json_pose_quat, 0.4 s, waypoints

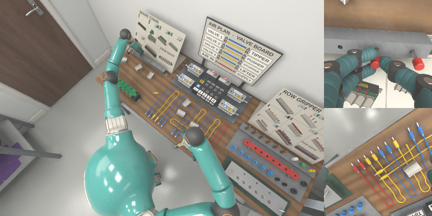R 372 11 1088, 0 0 -100, 0 100 0, 126, tips 0 -75 146, 12 74 147, -12 74 147. L 332 812 931, 26 14 -96, -50 86 -1, 2, tips 0 10 145, 12 -10 146, -12 -10 146. Base. Camera 251 -63 1905, 8 36 -93, 93 -35 -6
{"right": {"position": [0.372, 0.011, 1.088], "rotation": [0.000, 0.001, 1.000, 0.000], "gripper": 0.126, "thumb": [0.000, -0.075, 0.146], "index": [0.012, 0.074, 0.147], "middle": [-0.012, 0.074, 0.147]}, "left": {"position": [0.332, 0.812, 0.931], "rotation": [0.143, -0.259, 0.955, 0.034], "gripper": 0.002, "thumb": [0.000, 0.010, 0.145], "index": [0.012, -0.010, 0.146], "middle": [-0.012, -0.010, 0.146]}, "base": [0.000, 0.000, 0.000]}

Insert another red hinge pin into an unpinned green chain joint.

{"left": {"position": [0.332, 0.812, 0.967], "rotation": [0.143, -0.254, 0.956, 0.033], "gripper": 0.000, "thumb": [0.000, 0.002, 0.142], "index": [0.012, -0.004, 0.145], "middle": [-0.012, -0.004, 0.144]}}
